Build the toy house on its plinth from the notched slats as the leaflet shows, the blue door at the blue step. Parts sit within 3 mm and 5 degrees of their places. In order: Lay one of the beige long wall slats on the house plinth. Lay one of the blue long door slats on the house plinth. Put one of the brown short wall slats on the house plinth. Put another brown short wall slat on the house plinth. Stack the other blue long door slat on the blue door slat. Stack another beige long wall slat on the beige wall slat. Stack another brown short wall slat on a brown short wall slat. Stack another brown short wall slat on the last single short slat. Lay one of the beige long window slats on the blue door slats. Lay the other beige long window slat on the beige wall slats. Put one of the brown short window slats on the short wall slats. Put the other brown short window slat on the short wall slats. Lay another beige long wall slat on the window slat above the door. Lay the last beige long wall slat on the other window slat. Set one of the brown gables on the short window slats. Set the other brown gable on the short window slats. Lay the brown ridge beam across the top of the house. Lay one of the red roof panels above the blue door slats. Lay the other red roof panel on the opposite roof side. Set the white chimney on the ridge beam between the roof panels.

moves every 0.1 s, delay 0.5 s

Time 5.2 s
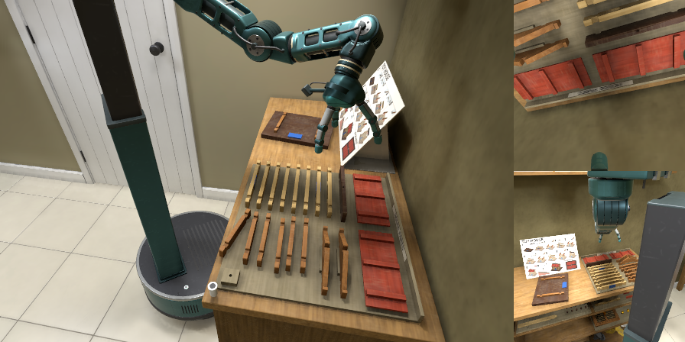C538 R555606420517598489582493557148t500416653i573542653m427542653e502563466

R496498502497498498500
R498499501
hold
hold
R499497500498502495500t500502500i499499500m501499500
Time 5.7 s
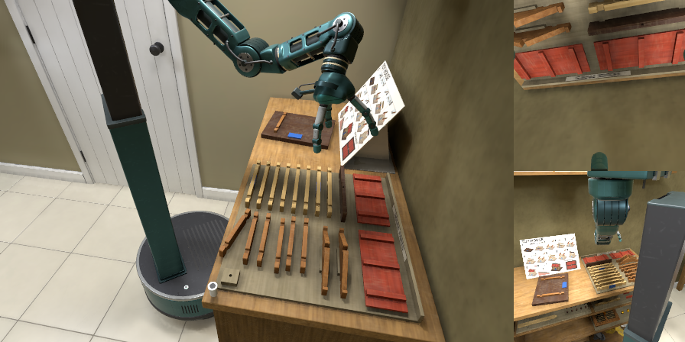C538 R552605421526595482576491564148t500416653i573542653m427542653e496574470

R499495500495505488500t500507500i494497500m506497500
R499500500495510481500t500512500i490494500m510494500
R499507499497515475500t500511500i490494500m510494500
R499513498503521472500t500508500i491495500m509495500
R499515498509525472500t500505500i491495500m509495500
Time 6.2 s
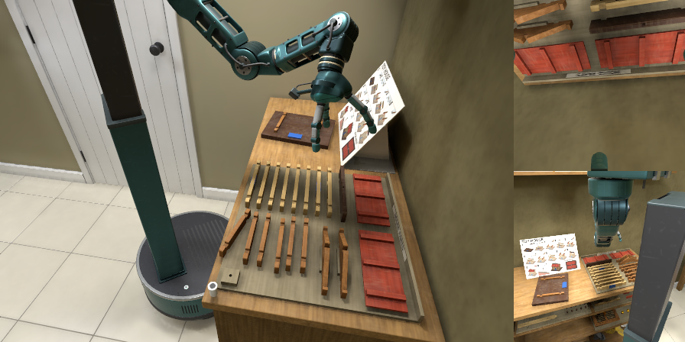C538 R552604422529594480576490564148t500416653i572542653m428542653e494576471

R499515499514527474500t500504500i491495500m509495500
R498515500517527475500t500506500i491495500m509495500
R498514500519528477500t500507500i491495500m509495500
R497513500520528479500t500508500i490494500m510494500
R496512501522528482500t500508500i490494500m510494500
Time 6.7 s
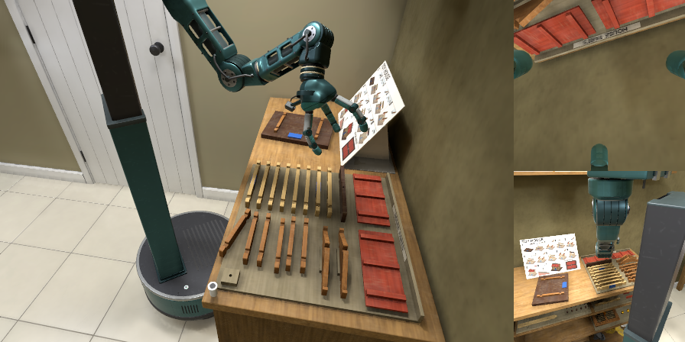C538 R552607421557575467581456540118t500431653i558533653m442533653e482587474

R496512502523529484500t500508500i490494500m510494500
R496512502524530487500t500508500i490494500m510494500
R495512503525530489500t500508500i489494500m511494500
R494511503526529492500t500510500i489494500m511494500
R493511503528529494500t500512500i489494500m511494500
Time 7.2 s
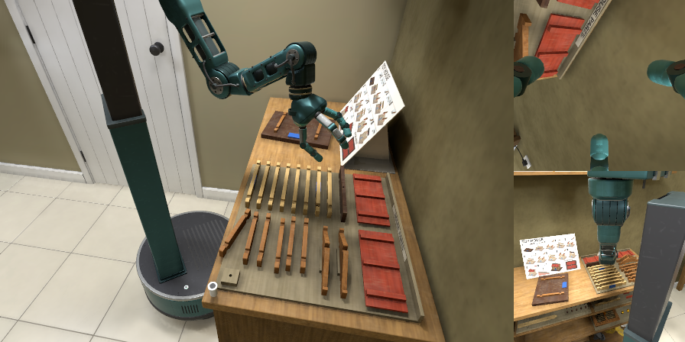C538 R551614421565563458562424481089t500442653i544525653m456525653e474592474

R492511504528529497500t500512500i489493500m511493500
R490512505528529500500t500513499i495497499m505497499
R489514506529528504500t500513499i495497499m505497499
R487515507529527507500t500513500
R483515510528527511500t500501500i495497499m504497499
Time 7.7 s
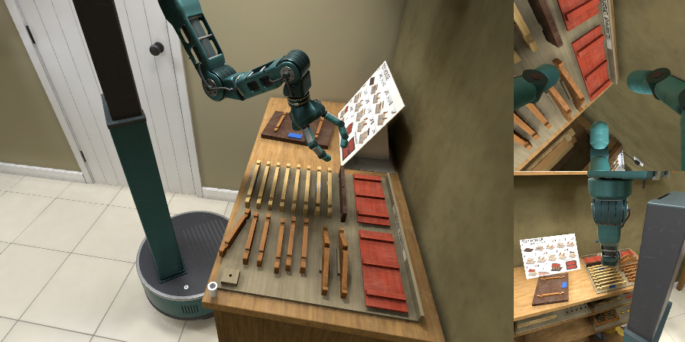C538 R548620422554572457523438425055t500457653i528516653m472516653e473592471

R480517512526527514500t500504498i490494497m510494497
R477518514521530513500t500501500i501500500m499500500
R475518516516533510500t500507499i497498499m503498499
R472518518511537505500t500499501i504502502m496502502
R471517519507539502500t500499500i501500501m499500501
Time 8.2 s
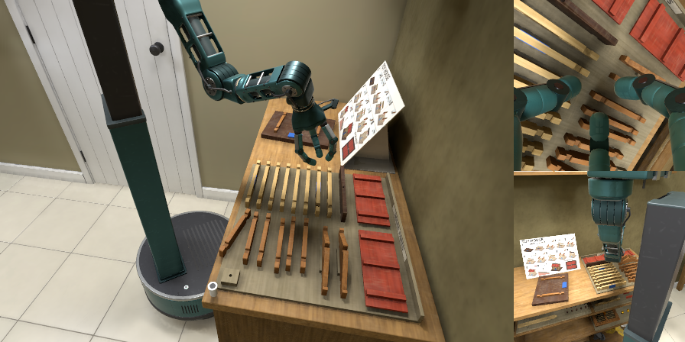C538 R541628426528593478480483403031t500474653i520511652m480511652e474588465

R470518520504540501500t500500501i503502501m497502501
R470517521504540501500
R469519522504540502500
R469520522503540502500
R471521521502536502500
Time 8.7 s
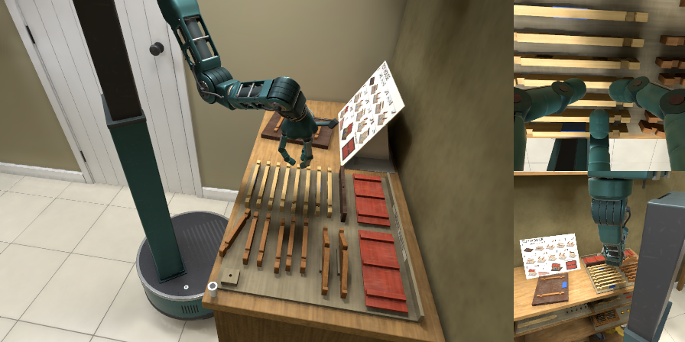C538 R527638435507600495429501430026t500476652i517510652m482510652e465595471

R475521518501531502500
R481520513501523501500
R488517508501514501500
R495510503500507501500
R499504501
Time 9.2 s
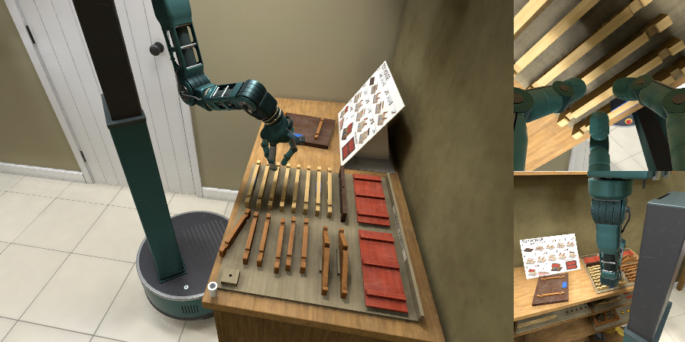C538 R512647446502600499400502492028t500478653i519511652m480511652e446604490

R500501500500500500500
hold
hold
R497508496500501500500
R494516493
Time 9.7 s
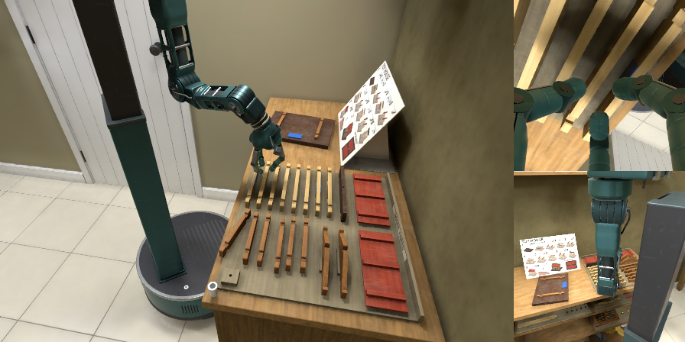C538 R506654450500600499401500517028t500478653i519511652m480511652e440605496

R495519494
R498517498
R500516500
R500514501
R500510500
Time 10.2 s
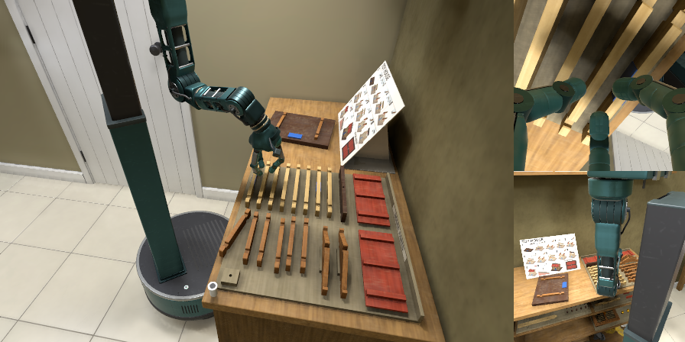C538 R505657448500600500402500517028t500478653i519511652m480511652e439605496

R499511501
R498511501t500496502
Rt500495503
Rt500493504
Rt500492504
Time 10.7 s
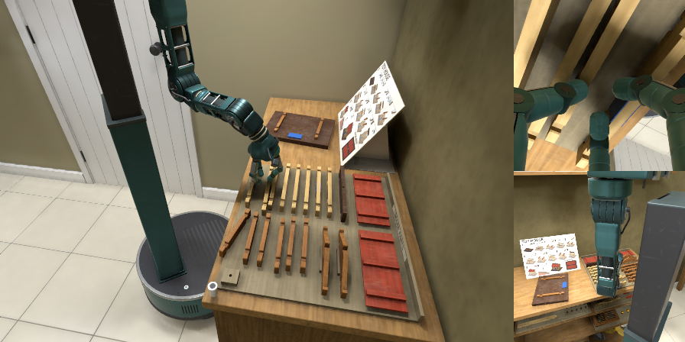C538 R505663447501600499402501517026t500481651i519511652m480511652e439605496

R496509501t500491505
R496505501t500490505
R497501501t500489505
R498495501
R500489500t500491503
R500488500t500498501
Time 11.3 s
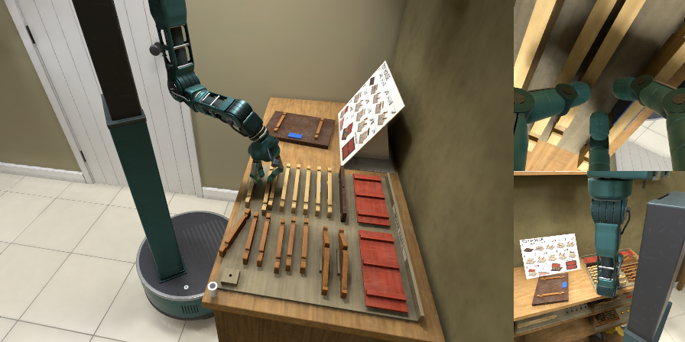C538 R505663447502600499402503517025t500482650i519511652m480511652e439605496

R500490500t500505498
Rt500506498
R500498500t500505498
hold
hold
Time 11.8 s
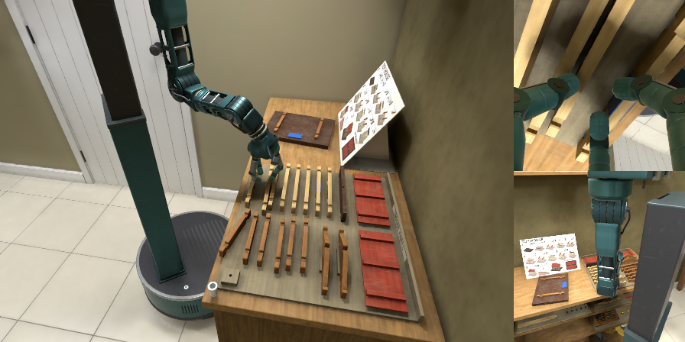C538 R505660447500600500402500517033t500471655i519511652m480511652e439605496

R510497498
R520496496500501500500
R531497494
R535500493
R531502493
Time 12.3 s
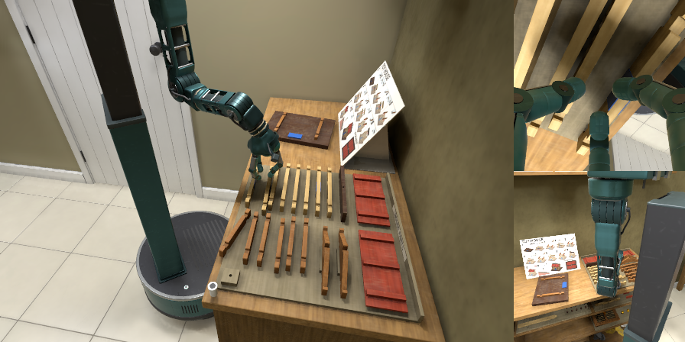C538 R504659447500600500402500517028t500477653i519511652m480511652e439605496

R522504495
R511503498
hold
hold
hold
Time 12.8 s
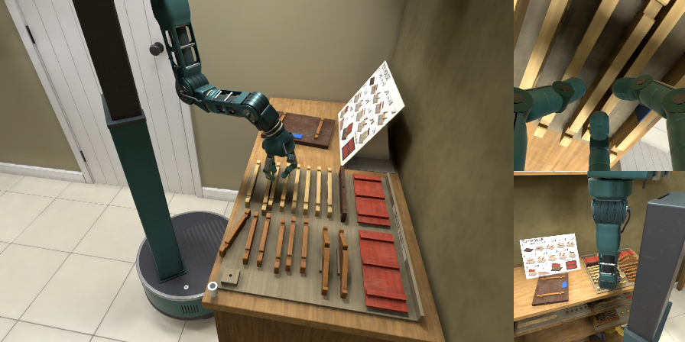C538 R519658445499600500402499518028t500477653i519511652m480511652e449603489

R501506499
R502513499
R502516500
R501514501
R500510500
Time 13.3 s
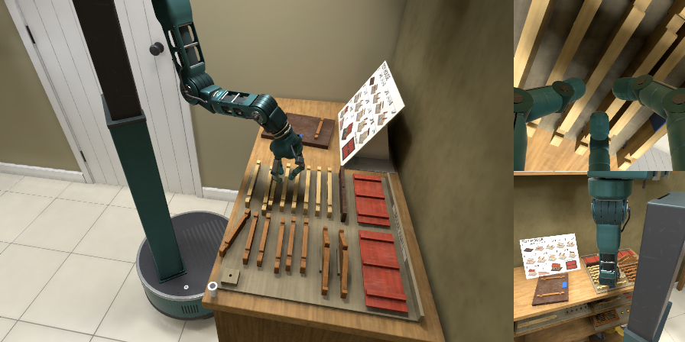C538 R521659444500600500402500518028t500477653i519511652m480511652e452603488

R501507500
R501503500500500499500
R501501500
hold
hold
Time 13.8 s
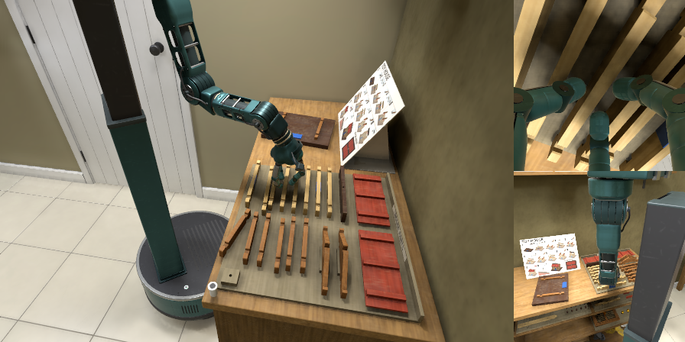C538 R522665444500600500402500518028t500477653i519511652m480511652e452602487

Rt500505501i496498500m504498500
Rt500509498
Rt500510497
Rt500512495
Rt500511496i497499500m503498500
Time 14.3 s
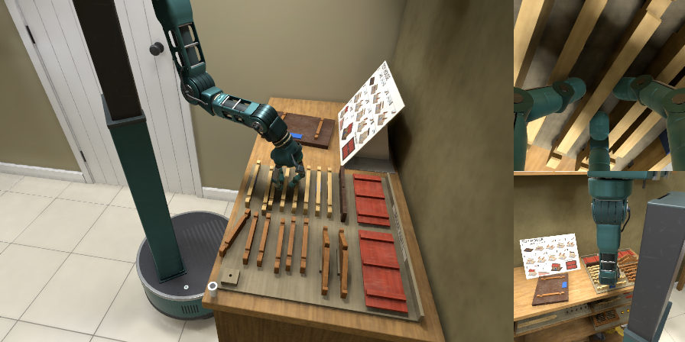C538 R522666444501600500402501518028t500477653i519511652m480511652e452602487

Ri496498500m504497500
Rt500510496i495497499m505497499
Ri493496497m506496497
Rm507496497
Ri494497497
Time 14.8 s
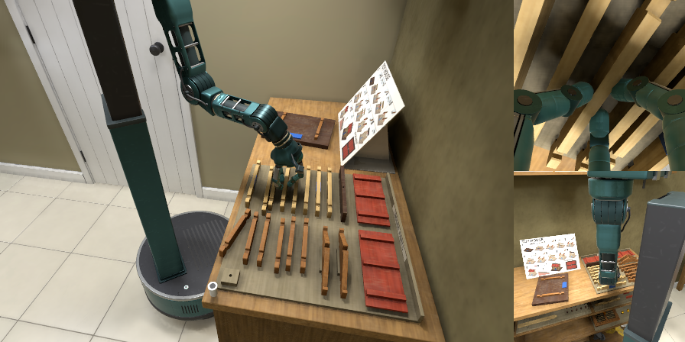C538 R522666444501600500402501518019t500486652i517510653m483510653e452602487

hold
hold
R499497500
R499492500
R500486500
R500482500
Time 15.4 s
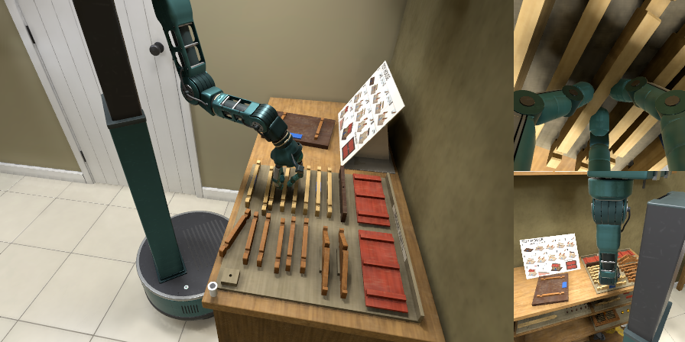C538 R522666444501600500402501518018t500485652i516509653m484509653e452602487

R500481500
R500484500
R500490500
hold
hold
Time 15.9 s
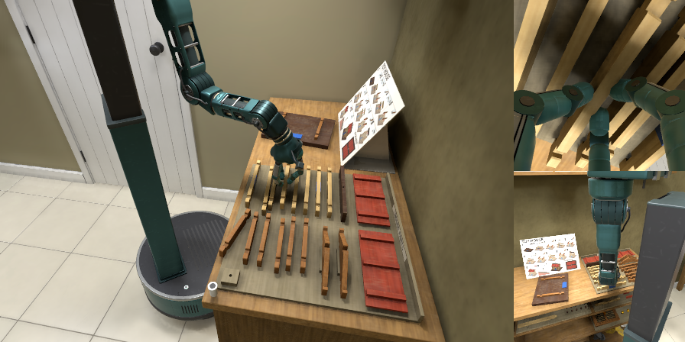C538 R522661444501600500402501518018t500485652i516509653m484509653e452603487

hold
R503493509500496500500
R505486520500492500500
R509484535500487500500
R512486548499483501500
R515489559499479501500
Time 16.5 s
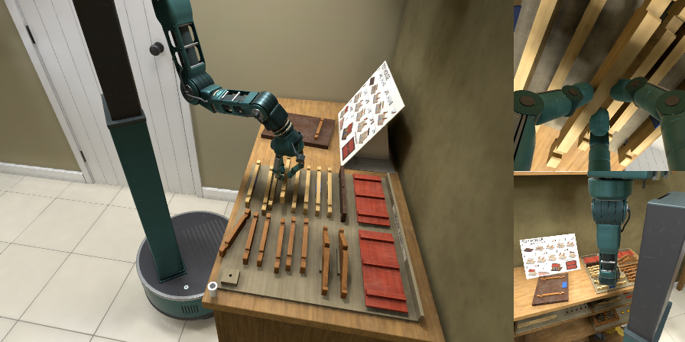C538 R522656444500600500402501518018t500485652i516509653m484509653e452602487

R517492564500477501500
R517496566500476501500
R518498567500475500500
R517499567501475500500
R517500567501475501500
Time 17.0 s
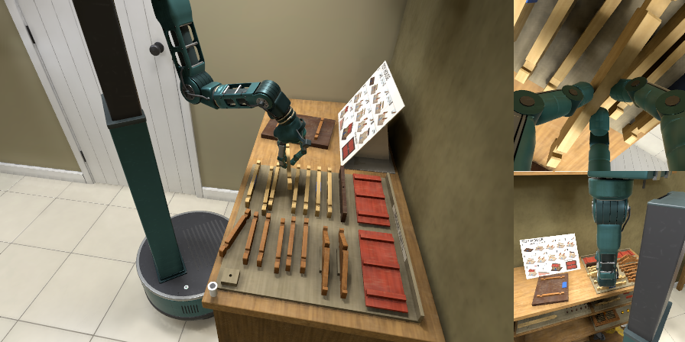C538 R526650460500600498400500498018t500485652i516509653m484509653e451603492

R518500567500475501500
R518500567500475501500
R518500567501476501500
R518500567501476501500
R518504567501476501500
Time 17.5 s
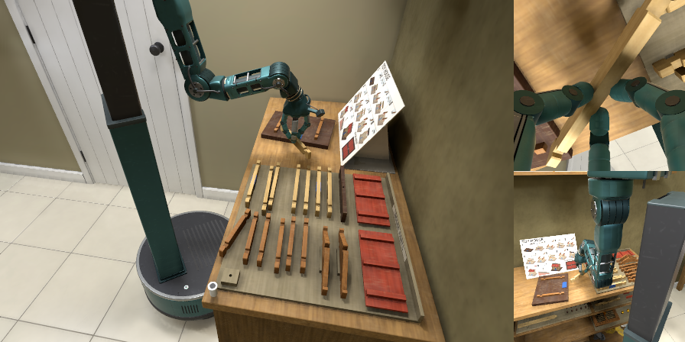C538 R535649494500600497410498456018t500485652i516509653m484509653e456603497

R517508565501476501500
R515512558501478501500
R513514549501482500500
R510515535501488500500
R506514521501492500500
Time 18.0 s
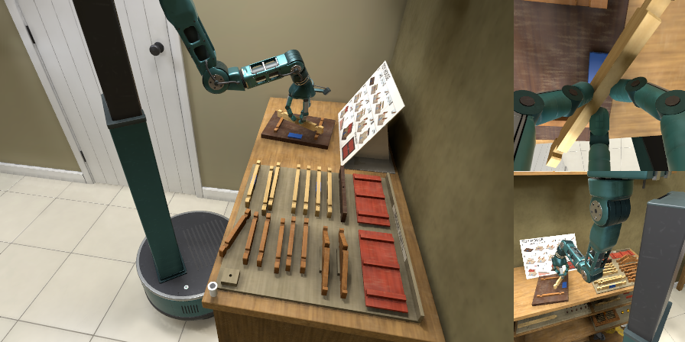C538 R543649528499600496438496422018t500485652i516509653m484509653e470597506

R503508509
hold
hold
hold
R501504500
